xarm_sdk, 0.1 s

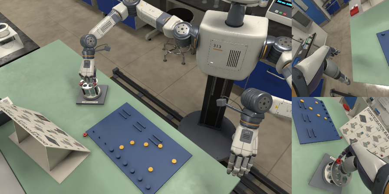R 347 -632 123, 1 0 -100, 97 25 1, 10, tips 16 29 124, 15 64 126, 7 45 70, -10 41 62, -22 41 56. L 608 112 230, 0 0 -100, -100 0 0, 96, tips 15 12 123, 21 -106 124, 4 -106 125, -13 -107 122, -28 -104 102. Base. Camera 1084 14 1008, -61 -28 -74, -37 93 -6
right.set_servo_cartesian([347.5, -632.3, 123.1, 179.4, 0.3, 104.7])
right.set_gripper_position(91)
right.move_thumb(15.9, 28.9, 124.4)
right.move_index(15.3, 63.7, 125.6)
right.move_middle(6.9, 44.7, 69.6)
right.move_ring(-9.8, 41.4, 61.8)
right.move_little(-22.0, 40.8, 55.6)
left.set_servo_cartesian([608.3, 112.0, 229.9, 180.0, 0.0, -89.9])
left.set_gripper_position(850)
left.move_thumb(15.1, 12.0, 123.1)
left.move_index(21.1, -105.7, 124.2)
left.move_middle(4.0, -106.2, 125.3)
left.move_ring(-12.5, -106.9, 121.5)
left.move_little(-28.1, -104.4, 102.2)
base.move(0.0, 0.0, 0.0)

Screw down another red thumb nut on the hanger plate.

right.set_servo_cartesian([347.4, -632.5, 123.0, 179.4, 0.4, 104.6])
right.move_thumb(6.9, 29.9, 124.4)
right.move_index(23.3, 63.7, 125.7)
right.move_middle(6.9, 44.6, 69.6)
right.move_little(-21.7, 40.9, 55.7)
